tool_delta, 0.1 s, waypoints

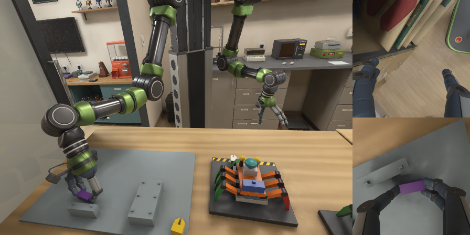R -308 434 346, -19 98 -9, -87 -12 47, 41, tips 0 -28 144, 12 32 146, -12 27 145. L 473 514 803, 19 91 -37, -40 42 81, 126, tips 0 75 145, 12 -74 147, -12 -74 147. Base. Camera 1312, -4 48 87, 100 8 0

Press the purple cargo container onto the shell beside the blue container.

R500500500499500499484t500533486i500467489m500475492 L500500500500500500500 B500500500
